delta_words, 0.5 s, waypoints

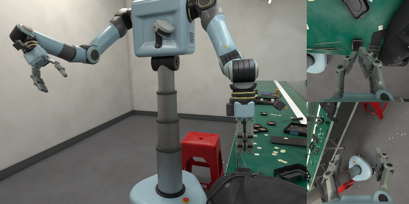R -363 66 756, 55 77 -31, -83 52 -19, 76. L 254 276 575, 0 99 -13, -31 -12 -94, 5. Camera 354, -1 20 98, 100 5 0

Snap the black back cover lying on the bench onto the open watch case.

R up 1 away 1 tipaway 0 L left 2 up 62 away 24 tipnear 14 tipleft 1 open 75
